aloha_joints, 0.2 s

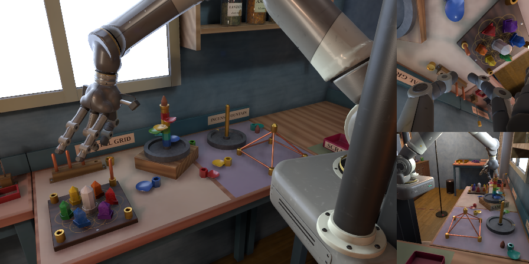R joints -34 41 22 82 -24 57 -108, 482 534 148, 1 22 -97, -84 53 11, 19, tips 0 -23 176, 30 124 157, 0 20 178, -30 124 157. Torso joints 767. Camera -316 446 519, 88 -23 -42, -25 -97 -1
[-0.592, 0.714, 0.381, 1.435, -0.411, 0.991, -1.886, 0.13, 0.000, -0.023, 0.176, 0.030, 0.124, 0.157, 0.000, 0.020, 0.178, -0.030, 0.124, 0.157, 0.767]

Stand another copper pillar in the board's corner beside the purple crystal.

[-0.639, 0.816, 0.347, 1.210, -0.457, 1.116, -1.891, 0.13, 0.000, -0.023, 0.175, 0.030, 0.125, 0.157, 0.000, 0.021, 0.178, -0.030, 0.124, 0.158, 0.767]
